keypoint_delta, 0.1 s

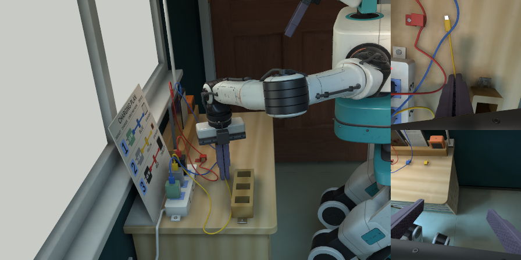R 292 432 1612, -52 85 -6, 17 17 97, 128. L 12 697 1114, 0 100 1, 99 0 13, 2. Camera 709, -5 44 90, 99 10 0

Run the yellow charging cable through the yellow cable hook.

R500500499500500501500499501 L501500475496500498504500501
